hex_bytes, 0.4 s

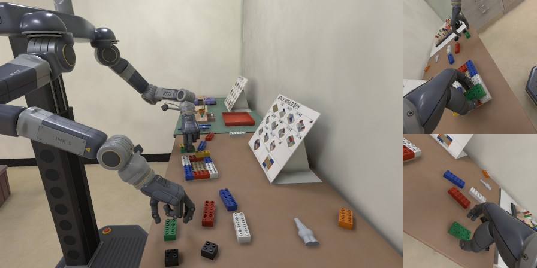R -93 415 527, 0 100 0, 100 0 8, 58, tips 15 10 124, 24 84 126, 7 83 125, -10 40 66, -21 39 59. L -74 390 972, 0 100 1, -16 -1 99, 27, tips 15 -26 124, 24 -67 125, 7 -67 125, -10 -43 56, -22 -42 51. Base. Camera 465, -1 32 95, 100 3 0

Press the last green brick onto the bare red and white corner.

80080080080080080063A80080080080080080080080080080080080080080080080D7F881E809801818E17800800800800800800800800800800800800800800800800800800
